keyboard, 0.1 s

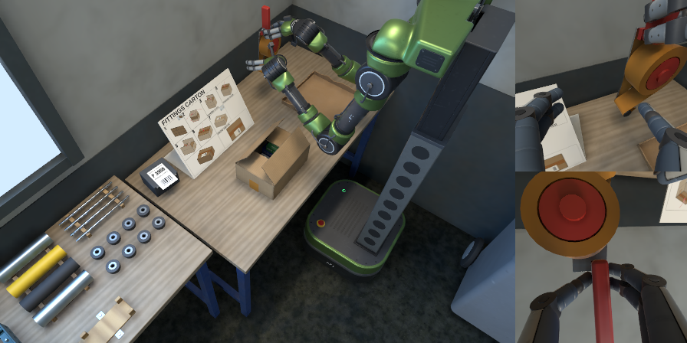R 47 983 1448, -82 42 39, -44 -2 -90, 16, tips 0 -19 144, 12 15 145, -12 14 146. L 21 1055 1329, -48 50 72, 86 12 50, 107, tips 0 63 145, 12 -61 147, -12 -61 147. Base. Camera 1368, 0 82 58, 100 -1 0

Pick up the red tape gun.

R> x15 L> x1 B -9 23 0.0
